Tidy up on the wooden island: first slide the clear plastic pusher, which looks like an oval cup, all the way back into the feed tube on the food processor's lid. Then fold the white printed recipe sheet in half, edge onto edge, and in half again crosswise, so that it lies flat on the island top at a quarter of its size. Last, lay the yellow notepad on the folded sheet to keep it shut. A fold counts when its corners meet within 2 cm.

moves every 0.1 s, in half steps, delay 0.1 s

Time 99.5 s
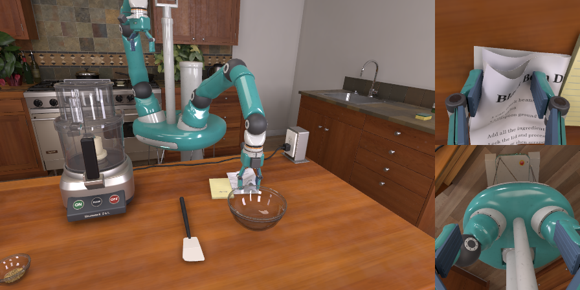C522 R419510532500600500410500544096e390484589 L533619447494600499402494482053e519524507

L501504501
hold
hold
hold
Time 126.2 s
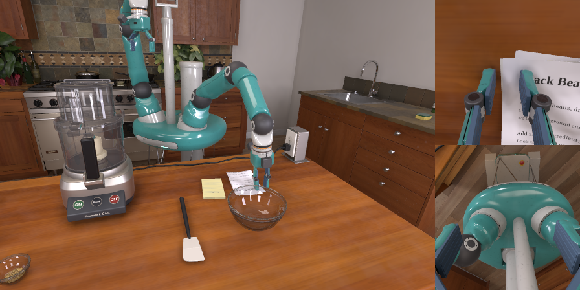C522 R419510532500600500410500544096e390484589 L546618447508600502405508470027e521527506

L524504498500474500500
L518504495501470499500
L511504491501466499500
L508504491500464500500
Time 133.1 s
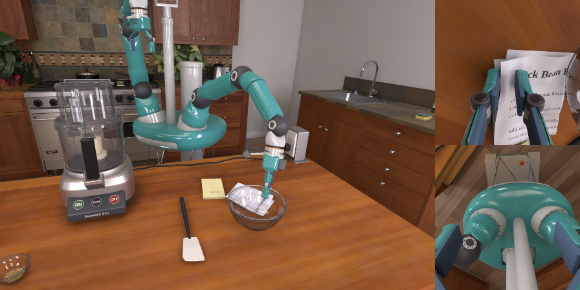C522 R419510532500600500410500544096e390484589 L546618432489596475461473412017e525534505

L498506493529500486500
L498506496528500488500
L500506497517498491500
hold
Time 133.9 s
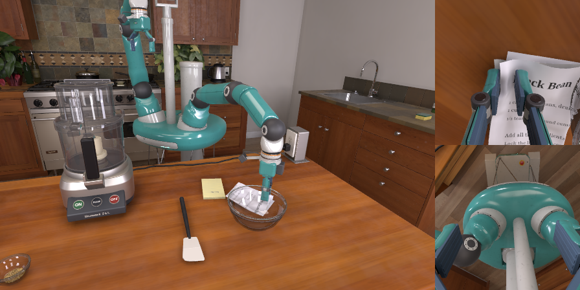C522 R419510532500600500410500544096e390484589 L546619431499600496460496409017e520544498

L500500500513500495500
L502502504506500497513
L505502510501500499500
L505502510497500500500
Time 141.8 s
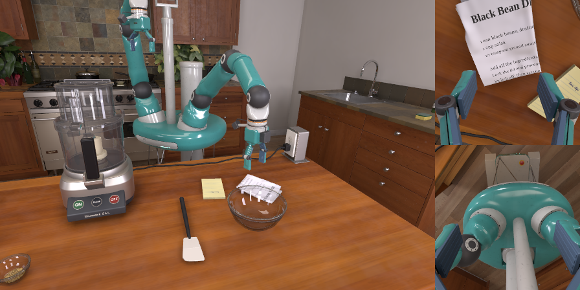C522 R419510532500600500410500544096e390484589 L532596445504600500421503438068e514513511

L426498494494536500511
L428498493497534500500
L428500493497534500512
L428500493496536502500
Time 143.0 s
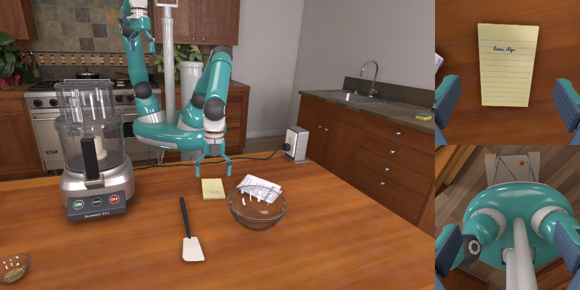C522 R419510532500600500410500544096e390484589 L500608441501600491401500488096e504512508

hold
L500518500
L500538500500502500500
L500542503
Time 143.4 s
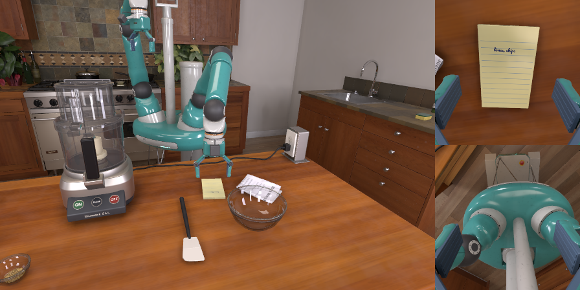C522 R419510532500600500410500544096e390484589 L500609441501600491401500488095e504513507

L500536503499502499500
L500530503
L501522501
L501510499
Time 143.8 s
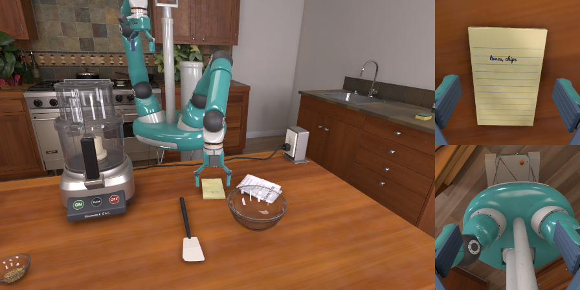C522 R419510532500600500410500544096e390484589 L500619441501600491401500490096e505517504

L500502500
hold
L500496503500500500474
hold
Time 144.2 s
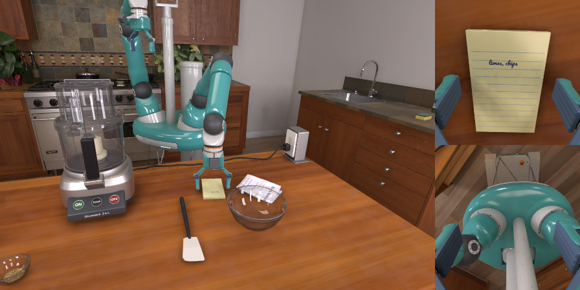C522 R419510532500600500410500544096e390484589 L500620441501600491401500490096e504518504

hold
L500498500
hold
hold
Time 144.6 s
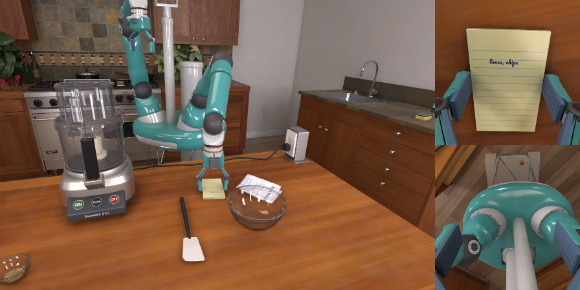C522 R419510532500600500410500544096e390484589 L500620441501600491401500490075e504518504

hold
L500498500500500500493
L500498500500500500504
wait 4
L501468501
L504440501
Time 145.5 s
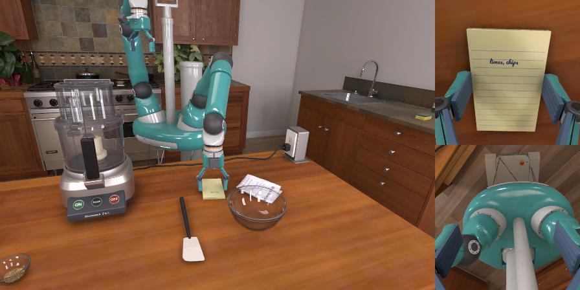C522 R419510532500600500410500544096e390484589 L500617441501600491401500490075e504516505

L513438501500494500500
L521454501500484500500
L538474500501476501500
L551488501501470501500
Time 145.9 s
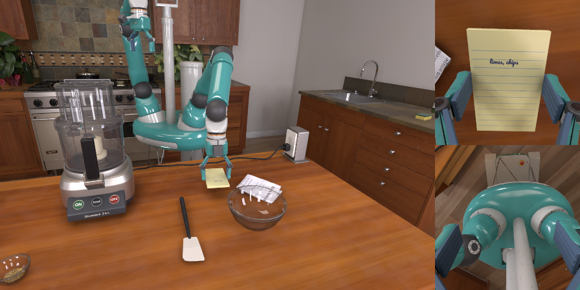C522 R419510532500600500410500544096e390484589 L503608441502600491402500482075e505513508

L557496501499464501500
L558496499499462499500
L558496499499464499500
L559498501500464500500
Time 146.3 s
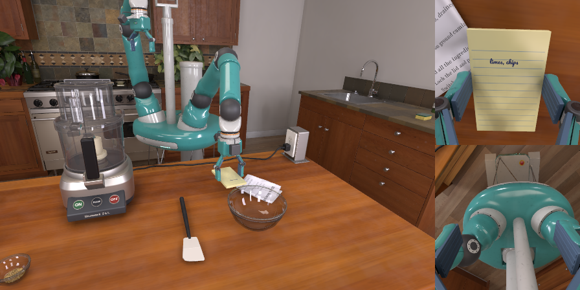C522 R419510532500600500410500544096e390484589 L518607441504600492412500453075e510514509

L559498501500464500500
L557498501500464500500
L557498501500464500500
L557498501500464500500
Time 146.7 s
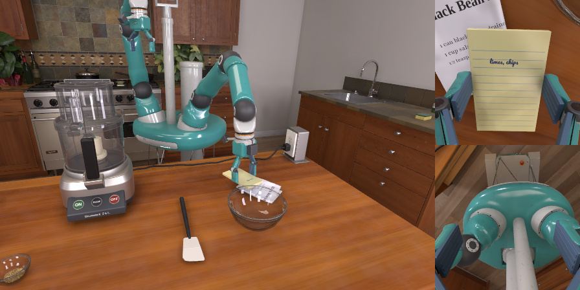C522 R419510532500600500410500544096e390484589 L530607441506600493428500430075e514517508

L557500501500466500500
L551504501501468499500
L538516500499476499500
L521528501499486499500
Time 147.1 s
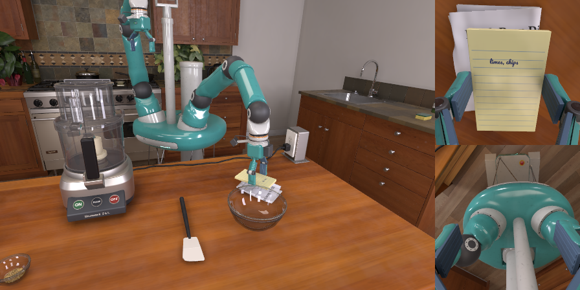C522 R419510532500600500410500544096e390484589 L541609441507600495446500416075e518522507

L510536501
L503534500
L500530500500500500500
L500522500
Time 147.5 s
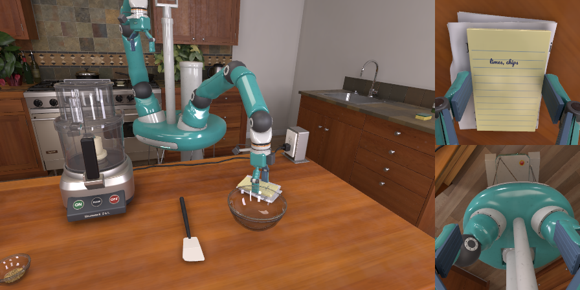C522 R419510532500600500410500544096e390484589 L542617441508600495448500414075e519526505

L500510503
hold
hold
hold
L500500500500500500515
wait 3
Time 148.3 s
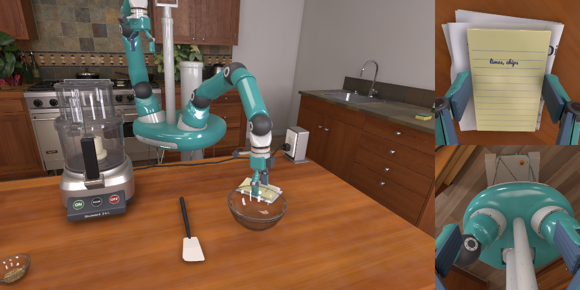C522 R419510532500600500410500544096e390484589 L542618441507600495449499414075e520527505

hold
hold
hold
hold
hold
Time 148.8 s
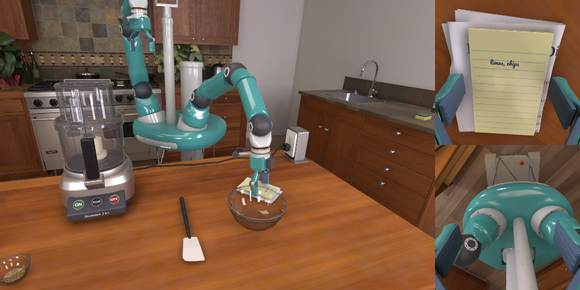C522 R419510532500600500410500544096e390484589 L542619441507600495449500414090e519527505

hold
L500484500
L500462500
L501440501
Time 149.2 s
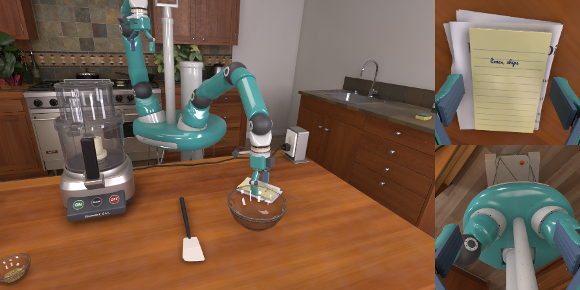C522 R419510532500600500410500544096e390484589 L542617441508600495449500414090e519526505

L501428501
L503434503501506501500
L510450507501516501500
L517468511503526500500
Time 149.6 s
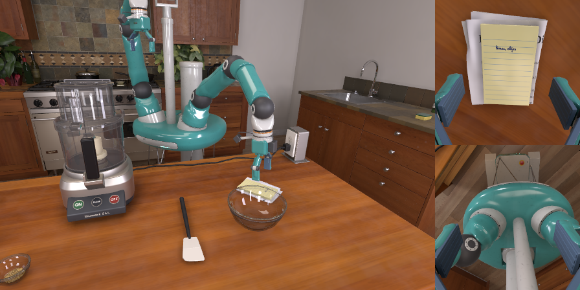C522 R419510532500600500410500544096e390484589 L543602442507600495444500417090e518519509

L523482513504532501500
L523490513503536503500
L525492515501536501500
L525492515503536500503
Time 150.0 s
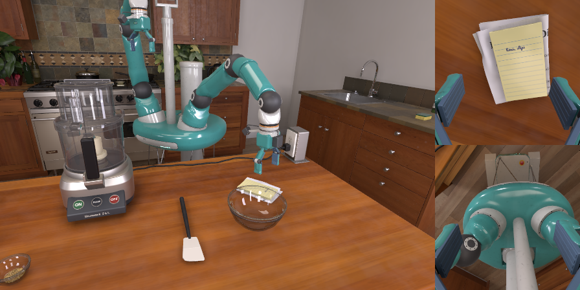C522 R419510532500600500410500544096e390484589 L548600444505600495426500432090e520519510

L525490515503536500500
L525490515503536500500
L525490515504536501500
L525492515503536503500
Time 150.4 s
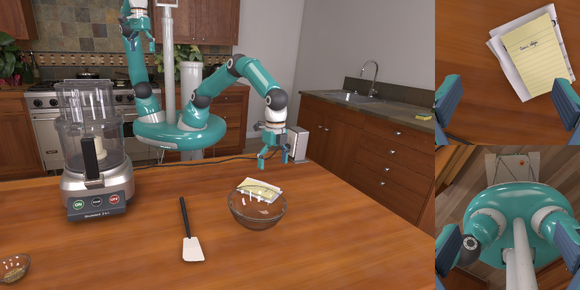C522 R419510532500600500410500544096e390484589 L554598448503600497409502458093e523519512

L525492515501536501500
L526490513503536500500
L525490515503536500500
L523492513504536501500
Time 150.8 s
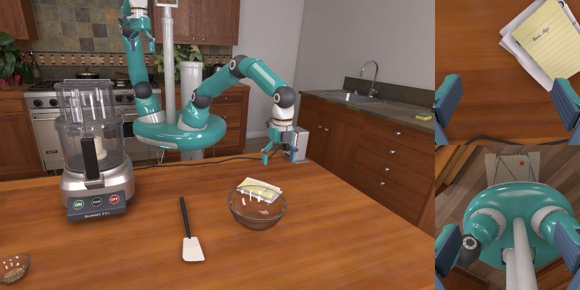C522 R419510532500600500410500544096e390484589 L559596450502600498402501482093e525520513

L525492515503536503500
L525492515501536501503
L525490515503536500500
L519492512503528500500
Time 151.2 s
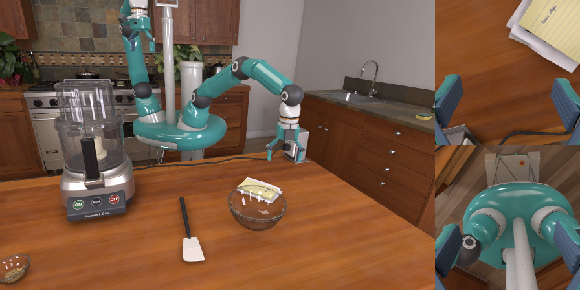C522 R419510532500600500410500544096e390484589 L564595453500600499400500509093e527522514

hold
hold
L500496500500500500500
hold
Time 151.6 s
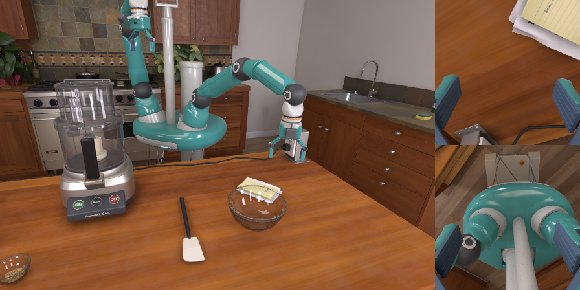C522 R419510532500600500410500544096e390484589 L566594454500600500402500518096e528522514

hold
hold
L496506496499484501495
L493512493499470504490
L491514492497464506500
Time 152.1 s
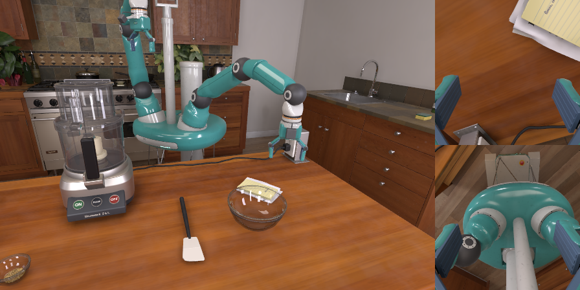C522 R419510532500600500410500544096e390484589 L565595454499600500401499510093e528523513

L493514490497462506492
L494514492497462506500
L494514492497464506495
L493512490497464503500
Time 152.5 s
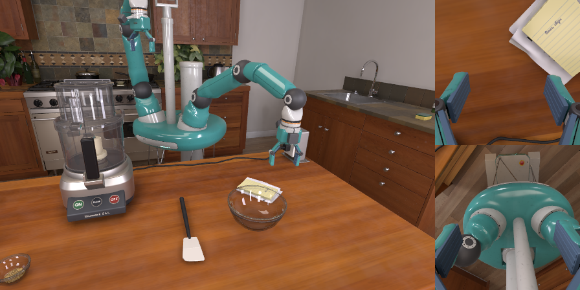C522 R419510532500600500410500544096e390484589 L563599452495600497402495482079e529525512

L491512492497464503495
L491512492497464506500
L493514490497464506494
L494514492497464506500
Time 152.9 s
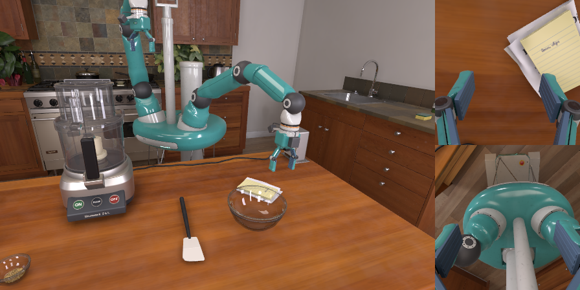C522 R419510532500600500410500544096e390484589 L562602449493600494411491456070e529526512

L493514490497464506495
L493514490496462504500
L493514490496462504495
L494510492497464506500
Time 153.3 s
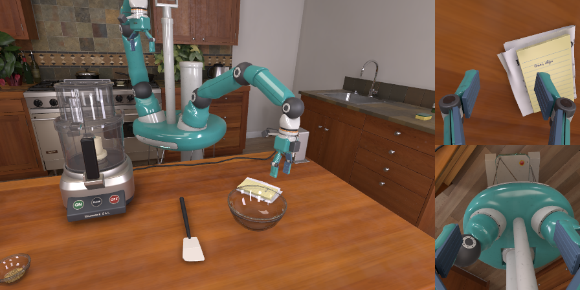C522 R419510532500600500410500544096e390484589 L560606447492599489427487433060e529527512

L493514493497466506497
L494520492497470503500
L495526493499476501500
L497532497499488501500
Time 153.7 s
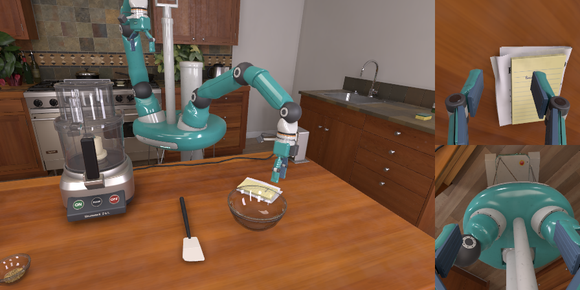C522 R419510532500600500410500544096e390484589 L559610445491599486447483417053e529528511

L500536500
L501530501
L500518500500500500500
L500506500
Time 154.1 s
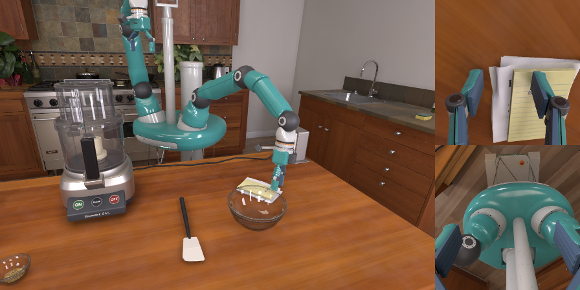C522 R419510532500600500410500544096e390484589 L558618445491599485449483415053e530531510

hold
hold
L499502501
L499502501500500500494
L499502499499500501500
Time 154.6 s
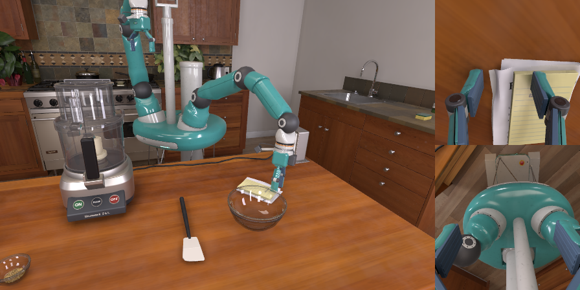C522 R419510532500600500410500544096e390484589 L558618445492599485449483415053e530531510

L497502497497500503489
L496502496497500503500
L497502497497500503495
L496502496494500503500
